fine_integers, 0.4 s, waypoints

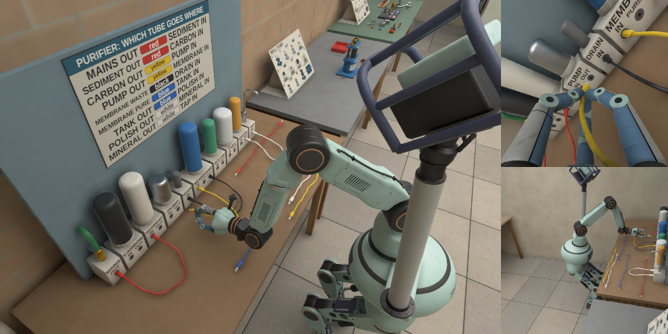R 569 241 883, 98 1 -19, -19 -8 -98, 1, tips 0 -10 147, 7 6 146, -5 5 145. Base. Camera 48 754 1766, 37 -63 -68, -86 -51 0
56866,24070,88289,-14174,13043,-11567,128,0,-970,14699,728,593,14611,-475,489,14501,0,0,0

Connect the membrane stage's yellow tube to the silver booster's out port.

59413,24062,85509,-14028,13126,-11606,1079,0,1613,13004,-379,-1097,13513,395,-1185,13519,4,1,0
